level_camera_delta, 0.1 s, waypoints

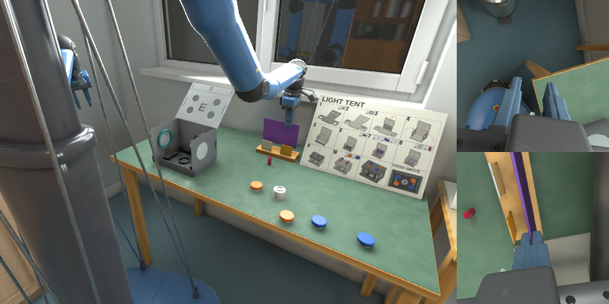R 262 383 991, 1 100 3, 53 -3 85, 2. L -563 299 957, -6 95 30, 83 -12 54, 30. Base. Camera 528, 1 47 88, 100 -2 0

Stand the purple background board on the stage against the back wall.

R470460510512502495498 L500499500500500499500 B500500500
